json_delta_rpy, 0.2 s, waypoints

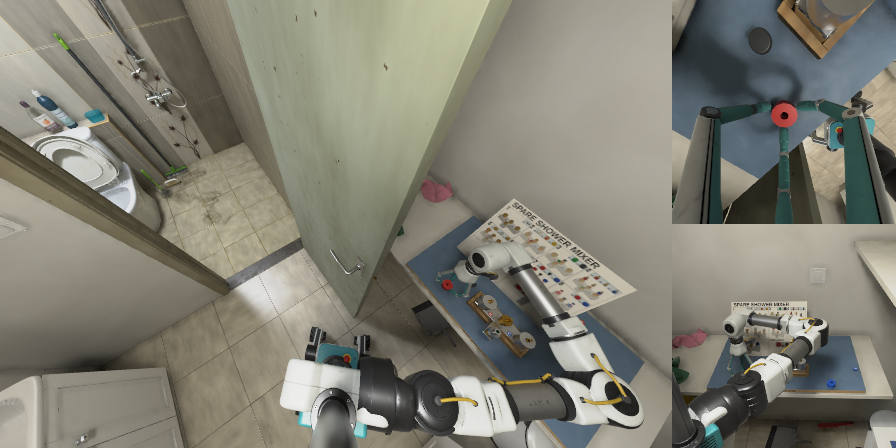R 421 -419 894, 0 0 -100, -80 60 0, 45, tips 0 -29 199, 25 15 199, -24 14 200. Base. Camera 95 -1 1828, 50 8 -86, 15 -99 -1

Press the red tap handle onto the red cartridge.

{"arm": {"position": {"x": 0.1, "y": 0.8, "z": -9.0}, "rotation": {"roll": 0.1, "pitch": -0.1, "yaw": -0.1}, "grip": 0.21, "thumb": {"thumb_x": 0.0, "thumb_y": 4.0, "thumb_z": 0.0}, "index": {"index_x": -4.0, "index_y": -2.0, "index_z": 0.0}, "middle": {"middle_x": 3.4, "middle_y": -2.1, "middle_z": 0.0}}, "base": {"forward": -0.2, "left": 0.0, "turn_left": 0.0}}
